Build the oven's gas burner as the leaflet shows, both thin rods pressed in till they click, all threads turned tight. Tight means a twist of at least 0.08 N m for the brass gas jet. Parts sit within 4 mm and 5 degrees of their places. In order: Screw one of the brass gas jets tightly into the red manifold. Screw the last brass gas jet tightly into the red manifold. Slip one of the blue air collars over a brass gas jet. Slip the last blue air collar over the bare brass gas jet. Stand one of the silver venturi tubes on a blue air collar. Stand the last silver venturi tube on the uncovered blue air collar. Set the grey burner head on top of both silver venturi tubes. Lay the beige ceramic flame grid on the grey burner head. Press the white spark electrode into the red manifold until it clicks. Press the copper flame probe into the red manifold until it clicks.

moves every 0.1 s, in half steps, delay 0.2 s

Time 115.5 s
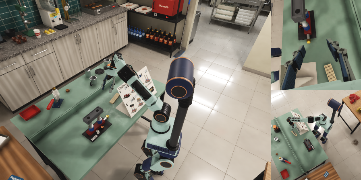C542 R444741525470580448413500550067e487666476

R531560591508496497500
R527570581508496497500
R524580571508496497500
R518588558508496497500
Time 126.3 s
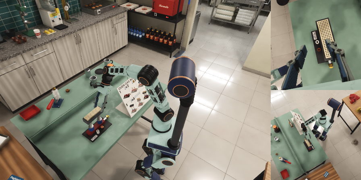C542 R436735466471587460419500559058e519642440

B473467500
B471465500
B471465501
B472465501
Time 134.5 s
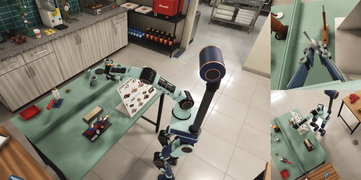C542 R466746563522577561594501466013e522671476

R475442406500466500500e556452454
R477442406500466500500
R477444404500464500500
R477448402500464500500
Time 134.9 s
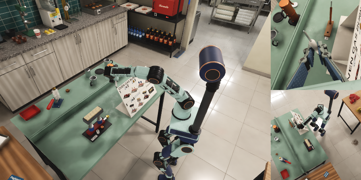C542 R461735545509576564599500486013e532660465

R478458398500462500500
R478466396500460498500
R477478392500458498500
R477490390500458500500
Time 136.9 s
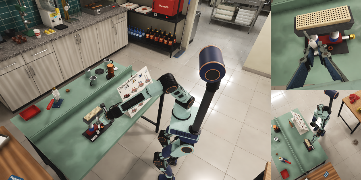C542 R434758450444577532549500587013e548657440

R486512514500498500500
R493504507
R496500503
hold
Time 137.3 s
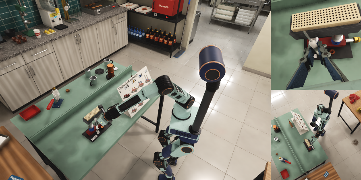C542 R430763453443577530547500588013e543661440

R500500500
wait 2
R501504504
R501510506
R501514506
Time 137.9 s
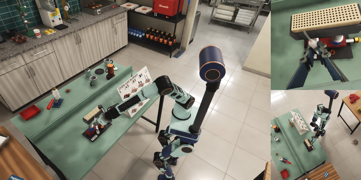C542 R430763453443577530547500588013e542661440

R501516504
R500516502
R500514500
R502516500
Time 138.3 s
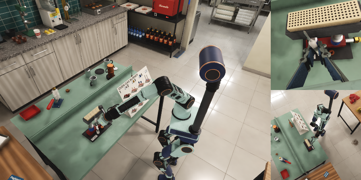C542 R430766454443577530547500588013e541662440

R502518500
R500516500
R500512502
R500506502
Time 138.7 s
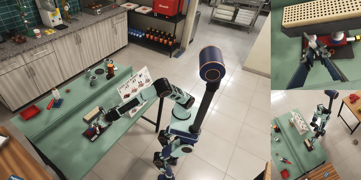C542 R430770454443577530547500588013e540664438

hold
hold
R500508500
R500512500
R500520500
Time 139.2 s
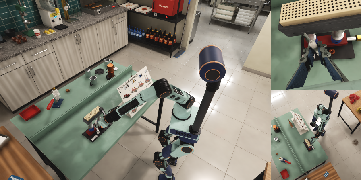C542 R430771454443577530547501588013e540664438

R500528500
R500530500
R502534500
hold
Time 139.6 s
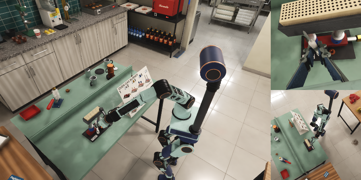C542 R430771454442576530547501588013e540665437

hold
R502528500
R502520500
R502510500
R504500499
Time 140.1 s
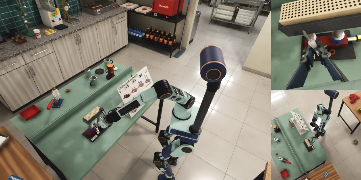C542 R430771454442575530547501588013e540665436

R504496499
R504494499
hold
hold
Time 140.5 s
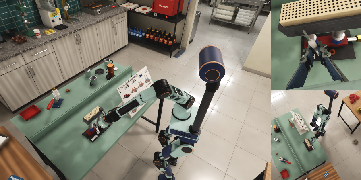C542 R429771454443576530547500588013e540665437

R504494499500500498514
hold
hold
hold
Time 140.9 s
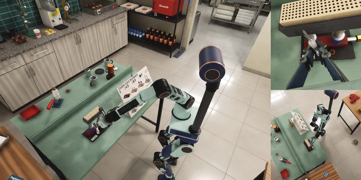C542 R430771454443577530547500588016e540665438

hold
hold
hold
hold
R506498497
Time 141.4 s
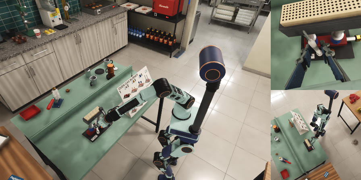C542 R430771454444577530547500588027e540664438

R513494492
R526486486
R534478483
R528466486
R515450490
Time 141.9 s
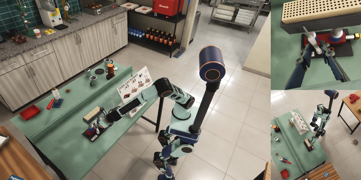C542 R433769452444577530547500588027e543662438

R506424497
R500400502e533462536
R497390508500502500500
R492396515500504500500
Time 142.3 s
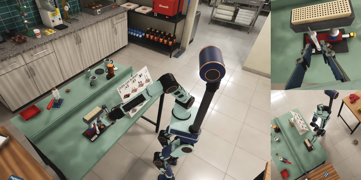C542 R437760450443577530547500588027e549656441

R485418540500510500500
R484444563500516500500
R492466586500524500500
R502482605500528500500
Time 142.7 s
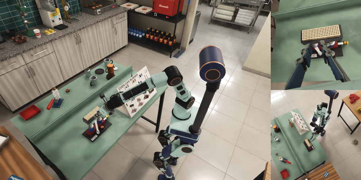C542 R436736454445577532550500587027e554649449

R511492613502532500500
R518496615502534500497
R521498610500536500500e486506504
R523500612500540500500e482510502
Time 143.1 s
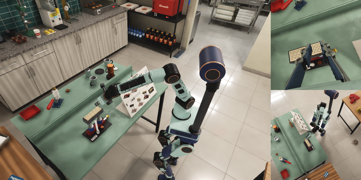C542 R435731473451577541564500577027e552649454

R525500610500540500500
R529500611502542500500
R531500609502544500500
R533500607500544500500
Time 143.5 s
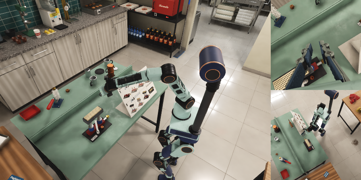C542 R441731500466577554585500553024e548651456

R535504608500542500500
R537512608502542500500
R536522604502542500500e452532519
R538534600500542500500e450538521
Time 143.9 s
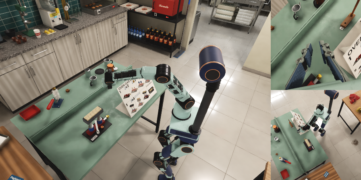C542 R448731523485577562597500523024e541654460

R540542598500540500500
R539548594500536500500
R541550593500534500500
R542550589502534500500
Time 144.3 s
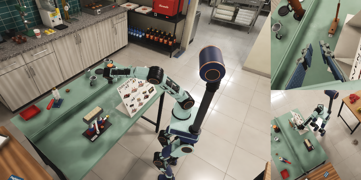C542 R457737545506577564600500492024e531662465

R548554588502534500500
R548556584500530502500
R553558580500528502500
R557558575500526500500e478538545
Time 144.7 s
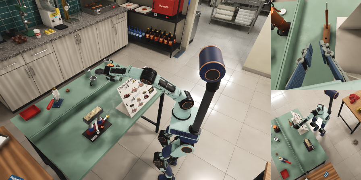C542 R466749565522576560594499466024e521671476

R557554563500522500500e483532535
R559548550500518500500
R553538533502512500500
R541528519502508500500
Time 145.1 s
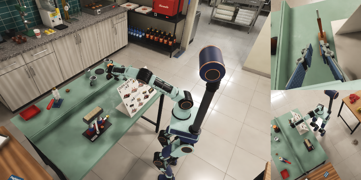C542 R478761581534577554585500448024e516679486

R524518511500504500500
R511510509
hold
hold
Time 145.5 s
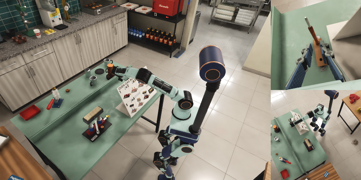C542 R488768586538576552581500442024e516681489

hold
hold
R505504507
R510510517500502502500
R515516524
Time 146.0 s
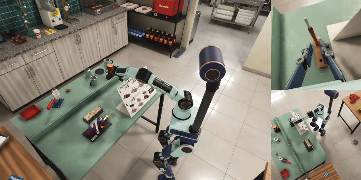C542 R488768587538577552581500442024e516681489

R518520528
R518520526
R517518524
R513512518
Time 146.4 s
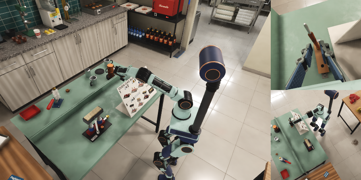C542 R492772592537577552581500441024e516682493

R510508511
R505504505
hold
hold
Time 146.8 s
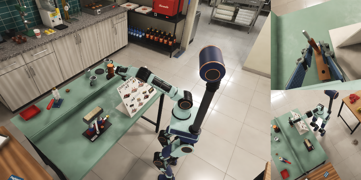C542 R494774595537577552581500441024e516683495

R500500500500500500476
hold
hold
hold
hold
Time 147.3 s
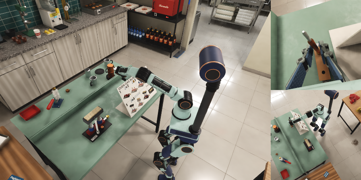C542 R494775596537577552581500441016e516683495

hold
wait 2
R500492500
R500484500
R496470499
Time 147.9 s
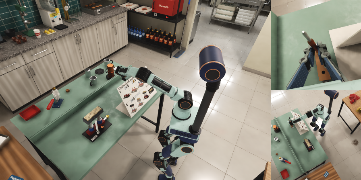C542 R494775596537577552581500441011e516683495

R490458499500498500500
R471456496500494500500
R452456488500488500500
R441454468502484500500
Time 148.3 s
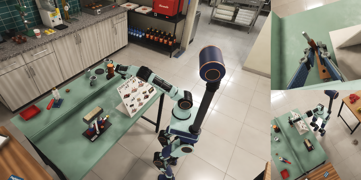C542 R493769595537577552581500442011e517681495

R442448447502480500500e508476455
R448440428500476500500e516462441
R453438420500474500500
R458438415500472500500
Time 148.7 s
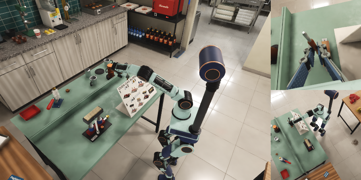C542 R482758589531577557587501451011e519677490

R462442410500470498500
R465444408500470498500
R467446408500468500500
R469448407500466500500
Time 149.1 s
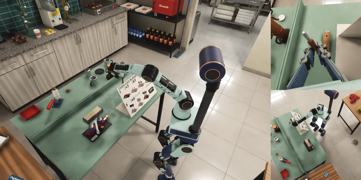C542 R473747573519577561595501469011e526665476

R469450405500466500500
R471454403500464498500
R472456401498464498500e559464472
R474458399498464500500
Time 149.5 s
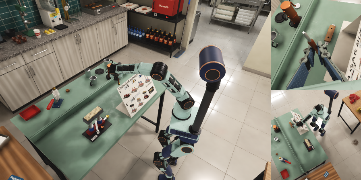C542 R465734550501576565600501497011e539655467

R474460397500462500500
R474466397500460500500
R474472395500460500500
R473482393500462500500
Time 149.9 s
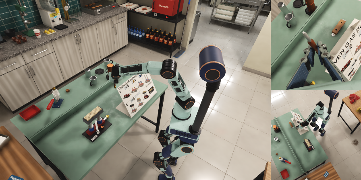C542 R459725528484577562597501525011e552647462

R473492389498462500500
R473498389498462500500
R475500390500462500500
R475502390500464500500
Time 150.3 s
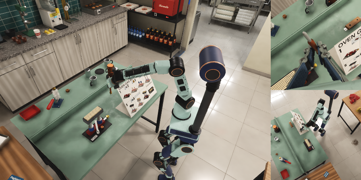C542 R453720505466577555585501552011e561643462

R475510390498468500500e505502481
R476528400498472500500
R478548412500476500500
R481574434500482500500
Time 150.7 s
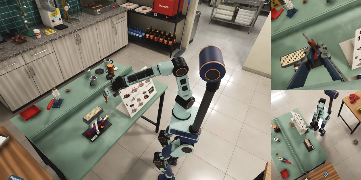C542 R447721481453577543568501573011e564642459

R484594454500488500500
R487604467498492500500
R491606475498494500500
R490598483500494500500
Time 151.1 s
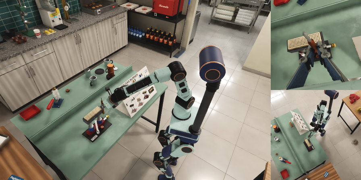C542 R443736466447577537558500582011e559646453

R487582492500494500500e467534462
R486560502
R485538508500498500500
R485520508500498500500
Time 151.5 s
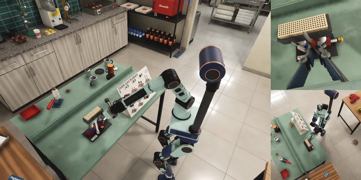C542 R440758462446577534554500584011e550654444

R489508508
R495502505
hold
hold
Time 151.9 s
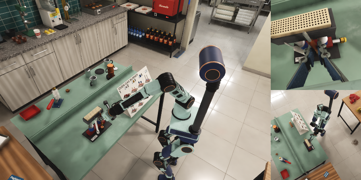C542 R437763464446577534553501585011e546657443

hold
R500506500
R498514500498500498500
R498520500
R498518500
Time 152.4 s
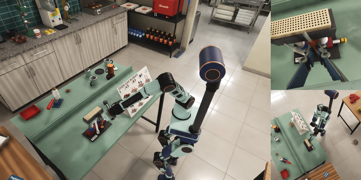C542 R437763464445577534553501585011e546657442

R500520500
R502520500
R502520500
R502522500
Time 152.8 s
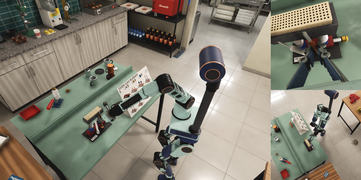C542 R437768464446578533553501585011e543659442

R500518500
R500512500500500498500
hold
hold
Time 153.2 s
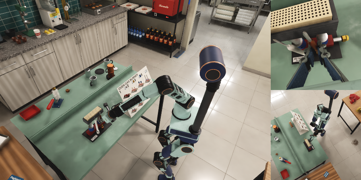C542 R437770464445577533553501585011e543660440

R502516500
R500520500
R500526500
R500532500
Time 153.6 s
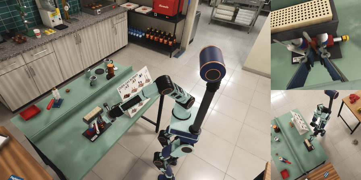C542 R437770464446577533553501585011e543661440

R502534500
R502536498
hold
hold
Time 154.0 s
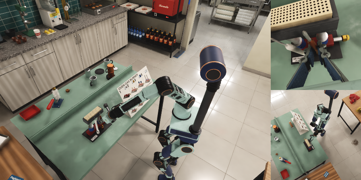C542 R436771464445577533553502585011e542662439

R502522500
R502516500
R502506500
R502498500
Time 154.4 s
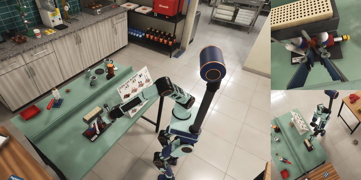C542 R436772464445577533553501585011e542662439

R502494500
hold
hold
R502494500500500500514
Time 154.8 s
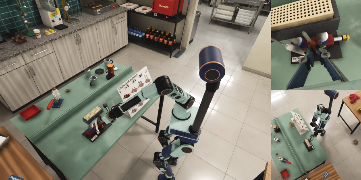C542 R436772464446578533553501585011e542661440

hold
hold
hold
hold
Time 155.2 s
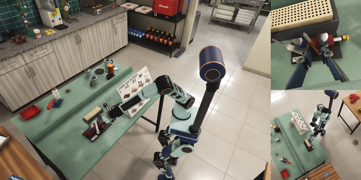C542 R437770464446578533553501585025e542661441

hold
R506498497
R513492492
R530484482
R543472474500500500508
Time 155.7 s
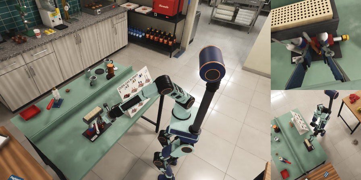C542 R437771464446578533553501585025e543660441

R546446469
R543422476500500500540e562454522
R528410484500502500536
R515410492500502498540
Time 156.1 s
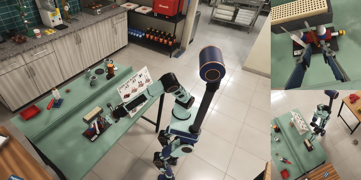C542 R445763458446577533553501585032e552654441

R506424497500500498540
R504440497500500500540
R504462497502500500528
R502480498
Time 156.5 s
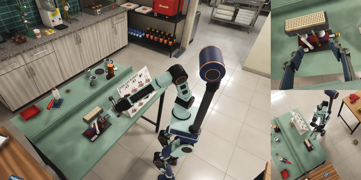C542 R449745456446578532553501585082e561646449

R500492500
hold
hold
hold
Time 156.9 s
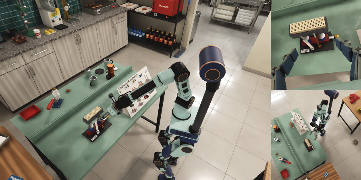C542 R450739456446578533553501585110e564645451

hold
hold
hold
hold
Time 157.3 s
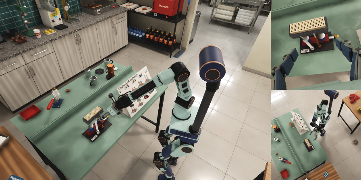C542 R450739456446578533553500585110e563645451

hold
hold
hold
hold
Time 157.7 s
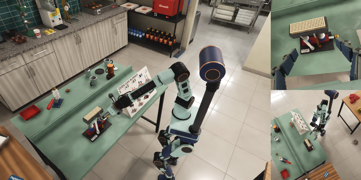C542 R450739456446578533553500585110e564645451

done
